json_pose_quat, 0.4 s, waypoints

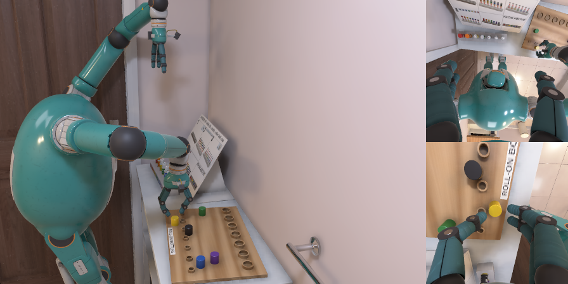R 316 -325 71, -7 1 -100, -100 0 7, 34, tips 0 -26 146, 12 25 146, -12 25 147. L 339 -4 529, 0 0 -100, 0 -100 0, 126, tips 0 75 145, 12 -74 147, -12 -74 147. Base. Camera 30 -1487 723, 32 89 -32, 94 -33 3
{"right": {"position": [0.316, -0.325, 0.071], "rotation": [0.023, 0.708, -0.705, -0.027], "gripper": 0.034, "thumb": [0.000, -0.026, 0.146], "index": [0.012, 0.025, 0.146], "middle": [-0.012, 0.025, 0.147]}, "left": {"position": [0.339, -0.004, 0.529], "rotation": [0.000, 1.000, 0.000, 0.002], "gripper": 0.126, "thumb": [0.000, 0.075, 0.145], "index": [0.012, -0.074, 0.147], "middle": [-0.012, -0.074, 0.147]}, "base": [0.000, 0.000, 0.000]}

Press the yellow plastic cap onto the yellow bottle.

{"right": {"position": [0.320, -0.320, 0.042], "gripper": 0.028, "thumb": [0.000, -0.022, 0.145], "index": [0.012, 0.022, 0.146], "middle": [-0.012, 0.021, 0.146]}, "left": {"position": [0.340, -0.004, 0.528]}}
